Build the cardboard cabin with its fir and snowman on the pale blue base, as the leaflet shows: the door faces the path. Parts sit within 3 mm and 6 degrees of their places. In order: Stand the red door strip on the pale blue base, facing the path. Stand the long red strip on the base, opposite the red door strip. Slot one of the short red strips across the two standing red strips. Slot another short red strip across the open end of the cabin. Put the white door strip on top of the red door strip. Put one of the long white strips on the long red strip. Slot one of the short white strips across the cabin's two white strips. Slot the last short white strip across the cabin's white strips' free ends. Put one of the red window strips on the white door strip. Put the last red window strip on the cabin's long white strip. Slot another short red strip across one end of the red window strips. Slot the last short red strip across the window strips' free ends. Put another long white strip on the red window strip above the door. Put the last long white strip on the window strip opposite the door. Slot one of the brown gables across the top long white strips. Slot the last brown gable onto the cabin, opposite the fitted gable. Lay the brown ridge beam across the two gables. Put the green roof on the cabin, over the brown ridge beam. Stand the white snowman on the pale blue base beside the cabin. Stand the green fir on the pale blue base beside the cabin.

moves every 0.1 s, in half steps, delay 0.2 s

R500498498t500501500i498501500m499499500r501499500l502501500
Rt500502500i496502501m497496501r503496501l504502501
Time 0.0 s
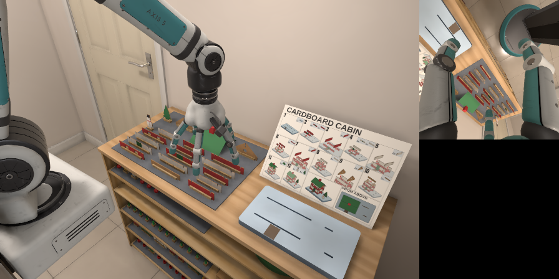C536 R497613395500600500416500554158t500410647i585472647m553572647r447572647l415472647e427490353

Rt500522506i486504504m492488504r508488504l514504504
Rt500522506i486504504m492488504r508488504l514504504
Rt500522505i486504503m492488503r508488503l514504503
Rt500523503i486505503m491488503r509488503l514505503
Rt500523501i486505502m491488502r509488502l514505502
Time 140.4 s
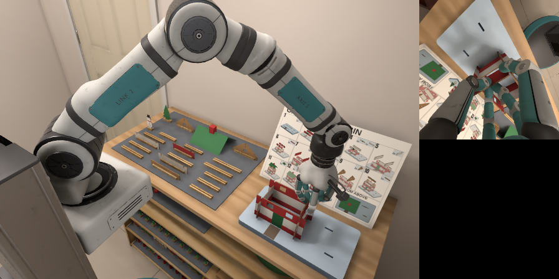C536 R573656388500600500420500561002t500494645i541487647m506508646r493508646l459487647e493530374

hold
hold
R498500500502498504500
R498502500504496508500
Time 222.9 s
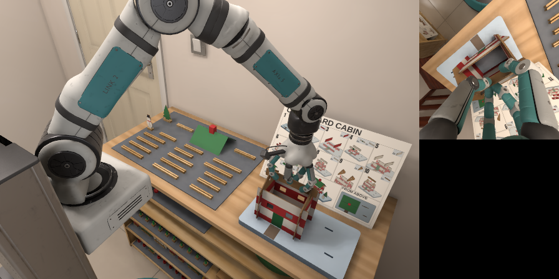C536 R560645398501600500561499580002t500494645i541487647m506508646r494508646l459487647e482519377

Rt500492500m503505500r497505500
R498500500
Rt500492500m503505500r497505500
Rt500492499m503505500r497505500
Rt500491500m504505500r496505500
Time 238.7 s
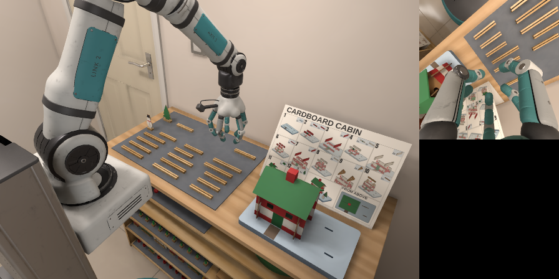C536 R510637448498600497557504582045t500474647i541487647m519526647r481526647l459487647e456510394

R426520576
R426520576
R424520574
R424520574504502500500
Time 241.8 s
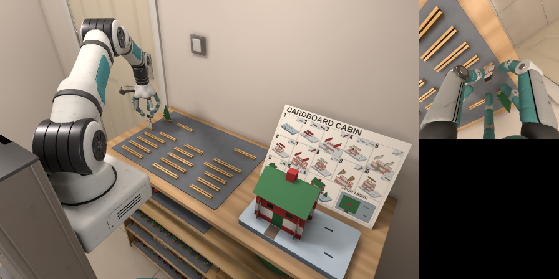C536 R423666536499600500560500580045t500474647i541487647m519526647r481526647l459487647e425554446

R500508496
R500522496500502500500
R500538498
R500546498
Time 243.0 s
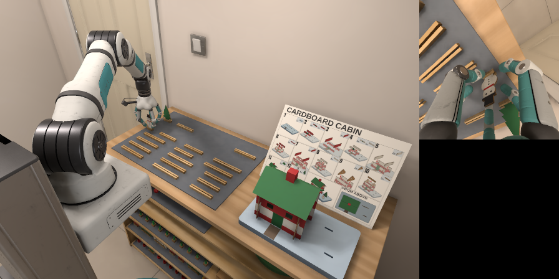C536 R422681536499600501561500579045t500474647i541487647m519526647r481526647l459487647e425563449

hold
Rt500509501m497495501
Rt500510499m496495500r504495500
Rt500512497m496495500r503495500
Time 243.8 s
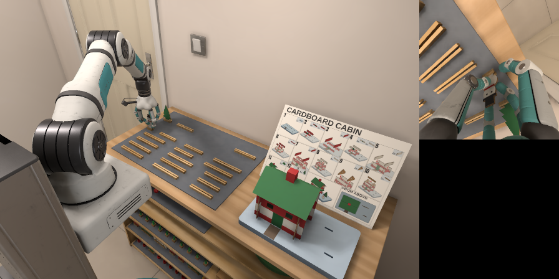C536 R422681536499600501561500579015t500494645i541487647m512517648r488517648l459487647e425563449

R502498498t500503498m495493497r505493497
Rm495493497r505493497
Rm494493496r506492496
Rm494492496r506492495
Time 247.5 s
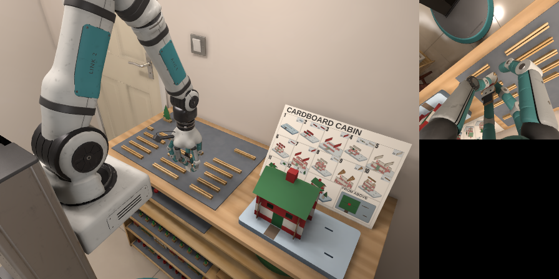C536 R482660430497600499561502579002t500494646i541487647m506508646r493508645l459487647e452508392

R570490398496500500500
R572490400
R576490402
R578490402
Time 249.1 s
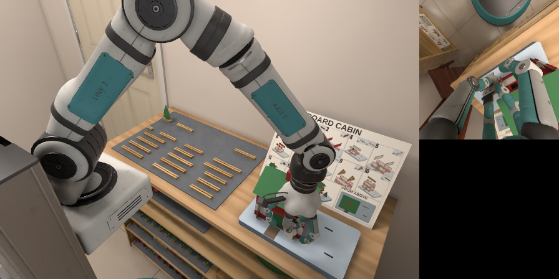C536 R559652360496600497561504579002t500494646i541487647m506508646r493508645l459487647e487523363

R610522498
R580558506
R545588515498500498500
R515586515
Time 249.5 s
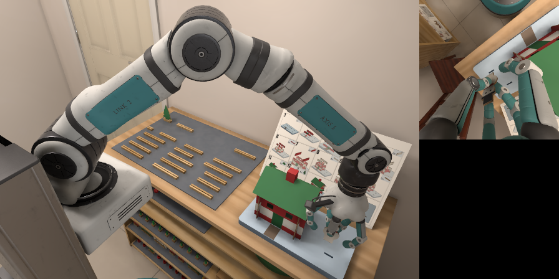C536 R584656359495600497561506579002t500494646i541487647m506508646r493508645l459487647e502541363

R497566512
R490542507
R490524505
R494510502
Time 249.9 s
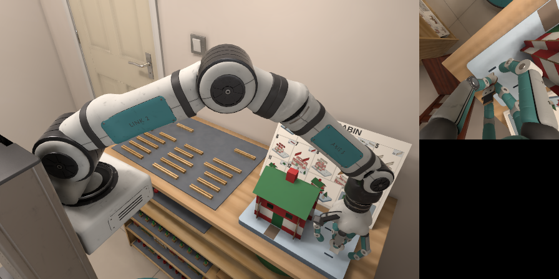C536 R588673362495600496561506579002t500494646i541487647m506508646r493508645l459487647e508551364

hold
R498498500
hold
hold
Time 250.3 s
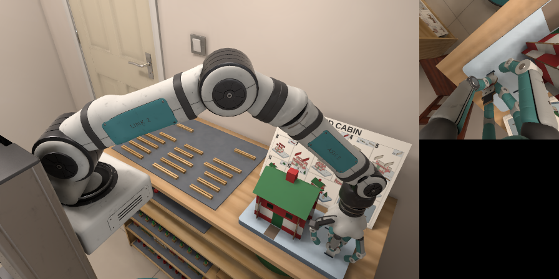C536 R587676363496600496561506579002t500494646i541487647m506508646r493508645l459487647e508552364

hold
R496498500
R494498502
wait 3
R498502500
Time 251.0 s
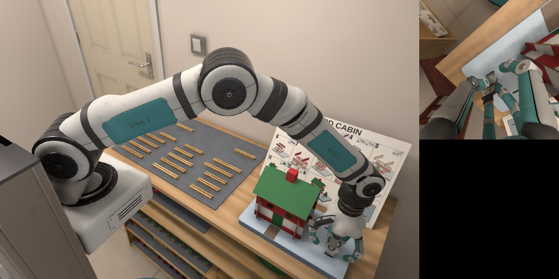C536 R587676363496600496561506579002t500494646i541487647m506508646r493508645l459487647e508551365

R498506500498500500500
R498506500
R496504500
R496502500
hold
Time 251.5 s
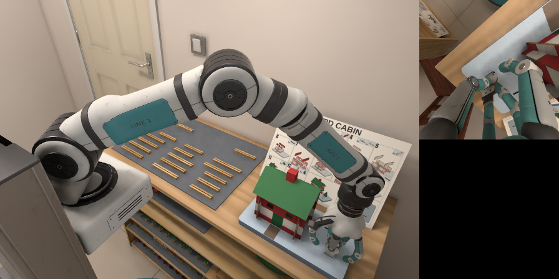C536 R587677363496600495561507579002t500494646i541487647m506508646r493508645l459487647e508552365

hold
R498506498
R498512498
R498512500
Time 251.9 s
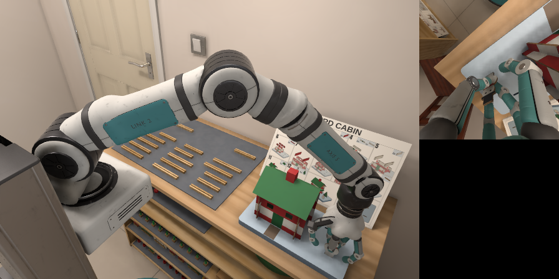C536 R587678363496600495561506579002t500494646i541487647m506508646r493508645l459487647e508553365

R498508500
R496504500
hold
hold
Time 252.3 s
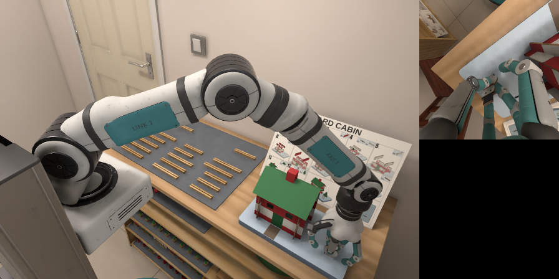C536 R587681363496600495561507579002t500494646i541487647m506508646r493508645l459487647e509555365

Rt500492500m503505500r497505500
hold
Rt500492500m503505500r497505500
Rt500493500m504505500r496505500
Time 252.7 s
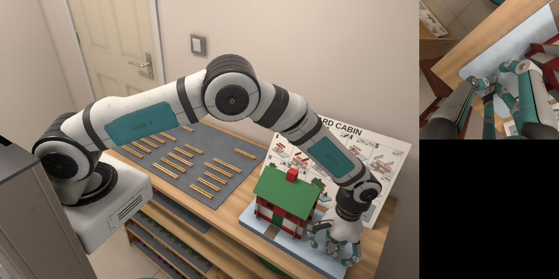C536 R586681363496600495561506579006t500491646i541487647m507510645r493510645l459487647e509555365

Rt500497501m502503501r498503501
hold
hold
Rt500501500
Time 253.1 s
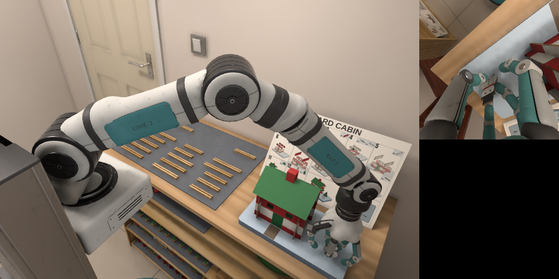C536 R586681363496600495561507579020t500483646i541487647m511515646r489515645l459487647e509555365

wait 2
R498478500
R498456500502500502500
R496436502
R494422502502500502500
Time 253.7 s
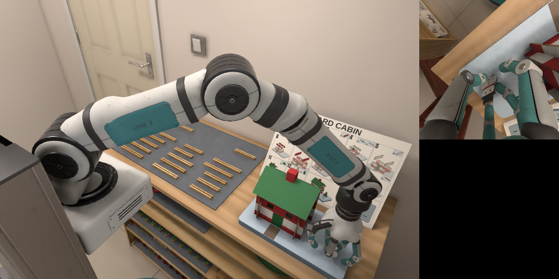C536 R587678363496600495561507579020t500484647i541487647m511515646r489515646l459487647e508552365

R494398508504500502500
R489382511
R481378521502500502500
R472384532502500502500
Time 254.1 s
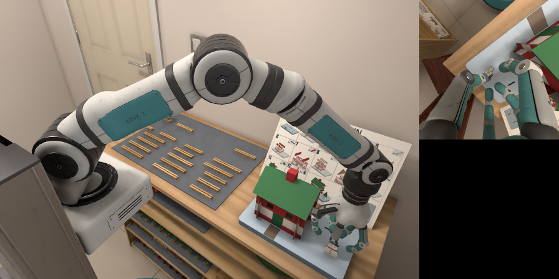C536 R586659364494600497561506579020t500484647i541487647m511515646r489515646l459487647e501540365

R459400550504498504500
R448418567
R437448583502500502500
R427472594504500502500
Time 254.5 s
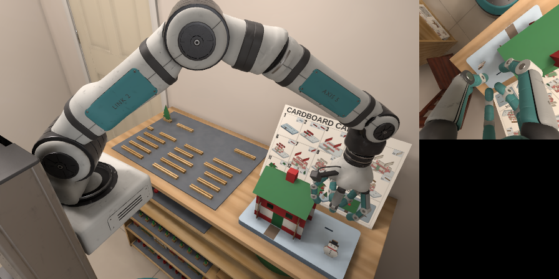C536 R579635373493600499560505579020t500484647i541487647m511515646r489515646l459487647e490526369

R424484598504500504500
R424488598
R424494598504500504500
R423498596
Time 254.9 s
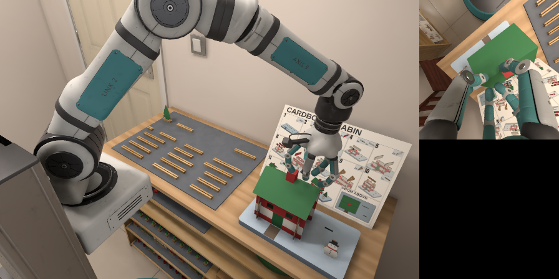C536 R563629394491600501561505579020t500484647i541487647m511515646r489515646l459487647e480518376

R425502596504500502500
R424506598504500502500
R424508598504500502500
R425510596504500504500
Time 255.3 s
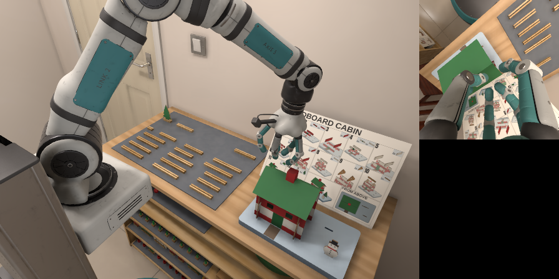C536 R547630416490599502560504580020t500484647i541487647m511515646r489515646l459487647e472514383

R427512594504500504500
R427514596504500502500
R425514596504500502500
R427516596506500502500
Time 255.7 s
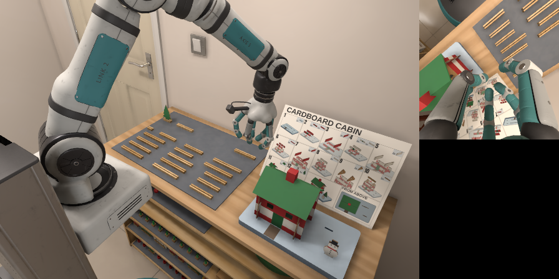C536 R530632438488599504560504580020t500484647i541487647m511515646r489515646l459487647e466513390

R429518594
R427518594504500502500
R427518596504500504500
R427520594504500504500
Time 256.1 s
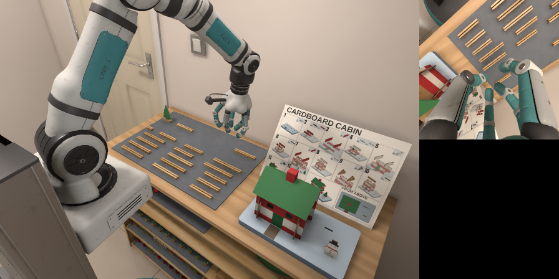C536 R514637459487599506560503580020t500484647i541487647m511515646r489515646l459487647e462515399

R429520594506500502500
R429520594506500502500
R429522594
R429522594504500502500
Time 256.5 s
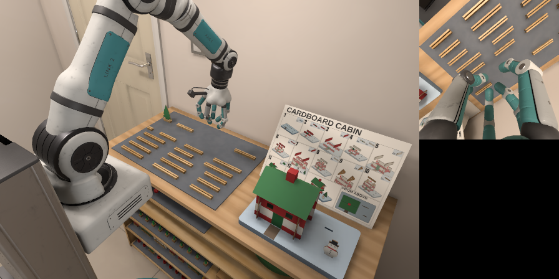C536 R497641481485599508560502580020t500484647i541487647m511515646r489515646l459487647e459520410

R429522594506500502500
R429522594506500502500
R429522594504500502500
R431522594504500502500
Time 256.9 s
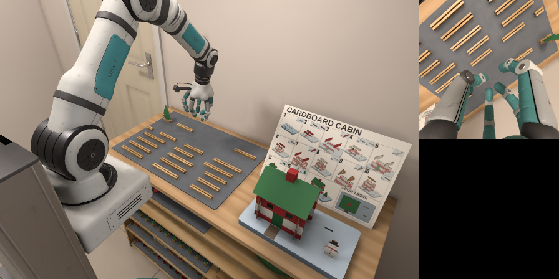C536 R481647502484598510560502580020t500484647i541487647m511515646r489515646l459487647e454527422

R431522594506500504500
R429522592
R429522592504500502500
R431522594506500502500
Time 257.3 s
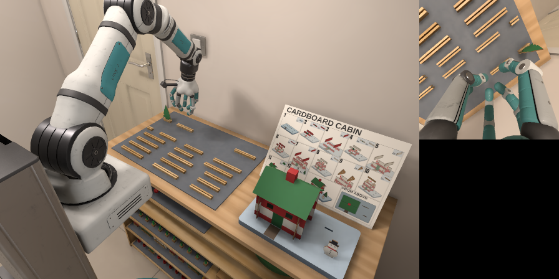C536 R465652524481598512560502580020t500484647i541487647m511515646r489515646l459487647e449540435

R431524594
R433524590504500502500
R446524571504500502500
R463524550504500502500
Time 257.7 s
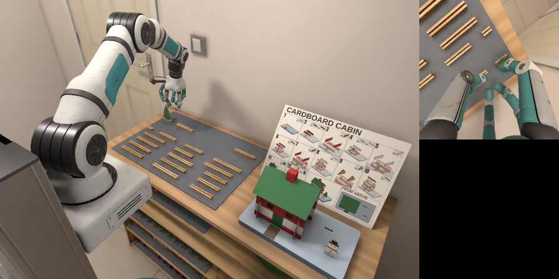C536 R449658545480597514560501580020t500484647i541487647m511515646r489515646l459487647e442559446

R480520527
R491516512
hold
R500500498
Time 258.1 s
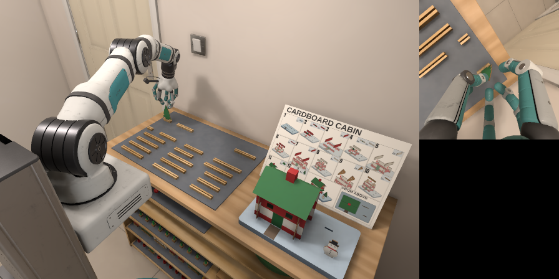C536 R441663555479597515560501580020t500484647i541487647m511515646r489515646l459487647e440571450

R502498498502500500500
hold
hold
R500508496
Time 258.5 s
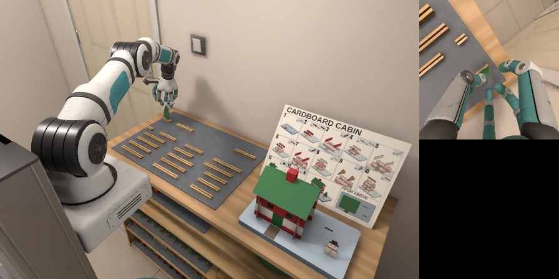C536 R441664556479597516560500580020t500484647i541487647m511515646r489515646l459487647e440572450

R500522496
R500538496
R500548498
R500546498
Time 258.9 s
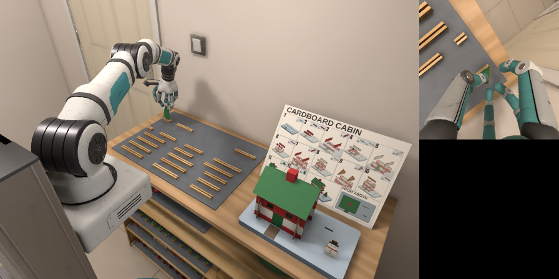C536 R441668556479597516560500580020t500484647i541487647m511515646r489515646l459487647e440575450

R500538496
R500524496
R500514496
hold
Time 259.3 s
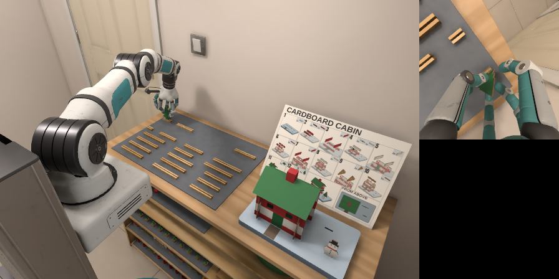C536 R441678556479597515560500580020t500484647i541487647m511515646r489515646l459487647e440582451

hold
hold
hold
R502498496
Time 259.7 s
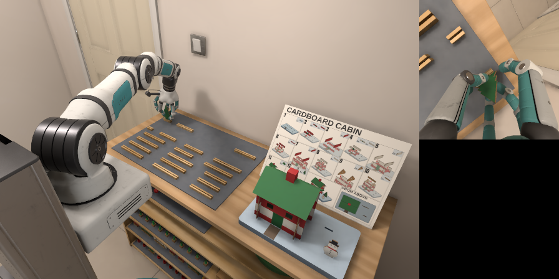C536 R441679556479597516560500580020t500484647i541487647m511515646r489515646l459487647e440583451

R504496494
hold
hold
hold
Rt500507500m497495500r503495500
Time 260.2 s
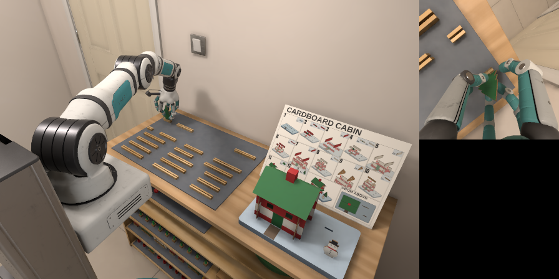C536 R442679556479597516560500580020t500484647i541487647m511515646r489515646l459487647e440582451

Rt500510498m496495499
Rt500510498m496494499r504494499
Rt500506498m495493497r505493497
Rt500503499m495493497r506493496
Rt500505498m494492496r506492496
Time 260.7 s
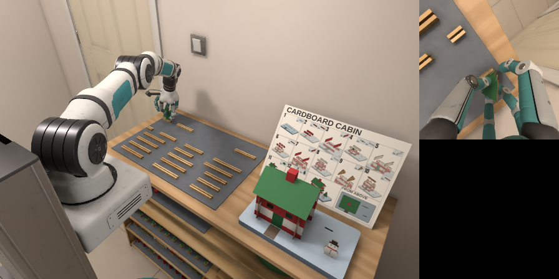C536 R441679556479597516560500580005t500493646i541487647m507510646r492510646l459487647e440582451

Rt500507497r506493496
Rt500508496
Rt500509494
R500498496t500510493m494494495
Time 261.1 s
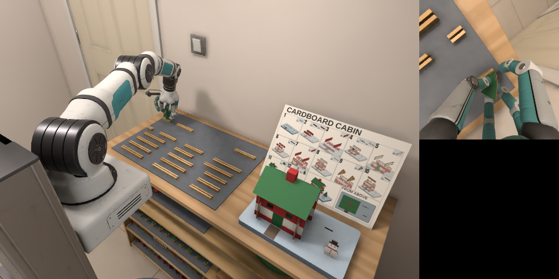C536 R442679556479597516560500580002t500493646i541487647m507508646r494508646l459487647e440582451

Rt500510492
hold
R500496496
R500486494
R500472494
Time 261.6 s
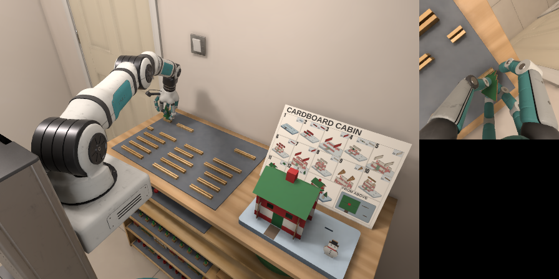C536 R442679556479597516560500580002t500494645i541487647m506508646r494508646l459487647e440582451

R500458494
R502450492
R513440477
R527434455
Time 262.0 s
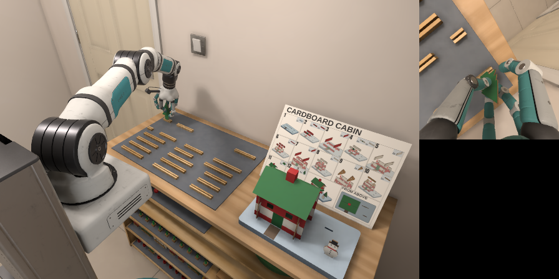C536 R442673555479597516560500580002t500494644i541487647m506508646r494508646l459487647e440575450

R540442430
R549456411
R558464399
R564468391
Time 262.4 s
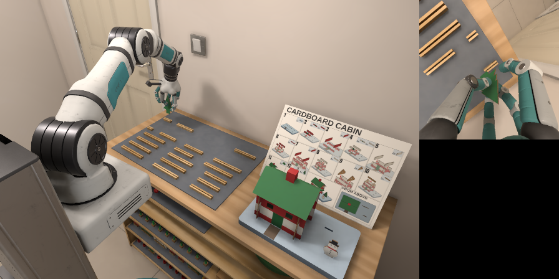C536 R448661544479596516560500580002t500494644i541487647m506508646r494508646l459487647e444551442

R567470386
R569472382
R569472382
R569472384
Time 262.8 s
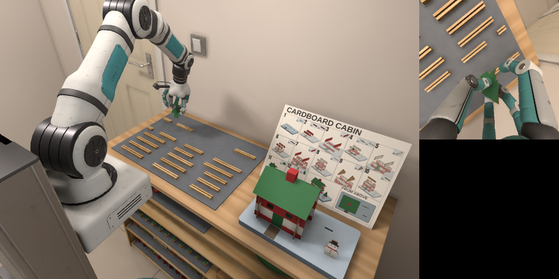C536 R462654520479596517560499580002t500494644i541487647m506508646r494508646l459487647e450532429

R569472384
R569472384
R569472384
R569472384
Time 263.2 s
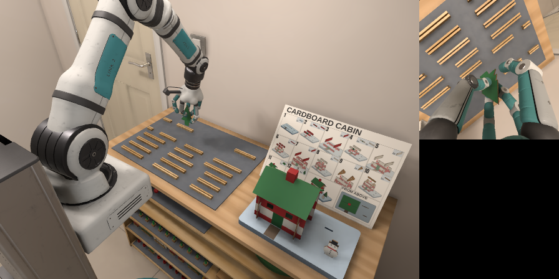C536 R477648495479596517560499580002t500494644i541487647m506508646r494508646l459487647e455520414

R571472384
R571474384
R571474384
R572474386
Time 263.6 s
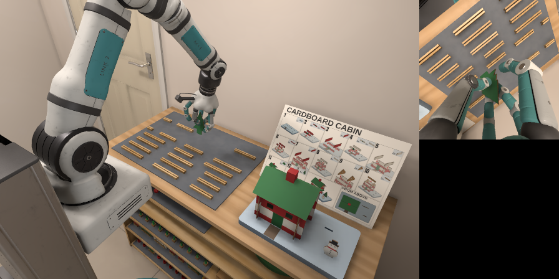C536 R492642470479596517560499580002t500494644i541487647m506508646r494508646l459487647e458513399

R574474386
R574476386
R574478386
R574478386
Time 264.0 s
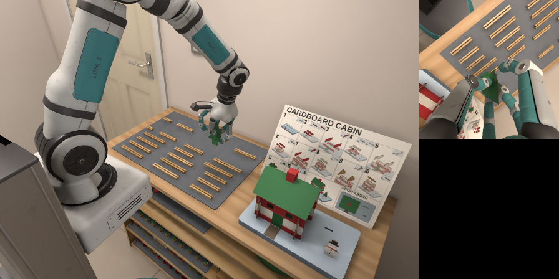C536 R508637445479596517560499580002t500494644i541487647m506508646r494508646l459487647e460509387

R576480386
R578480388
R580484388
R582486388498502500500
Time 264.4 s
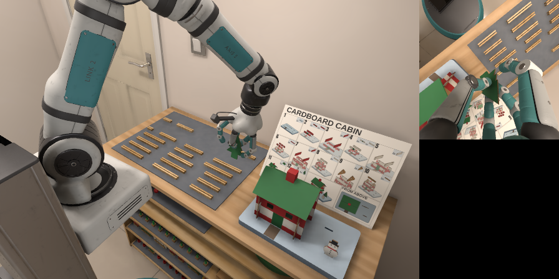C536 R524633420479596517560499580002t500494644i541487647m506508646r494508646l459487647e465509378

R586488391
R588492393
R592498397
R596504401
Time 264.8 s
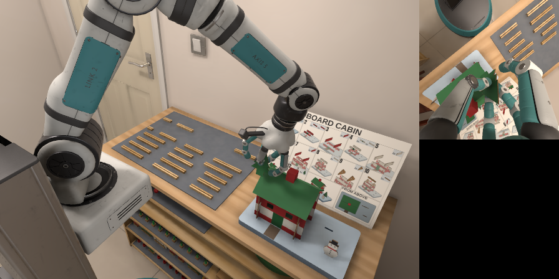C536 R542630396479596517561500579002t500494644i541487647m506508646r494508646l459487647e474513370

R601514408
R605522416
R606538434
R605558454
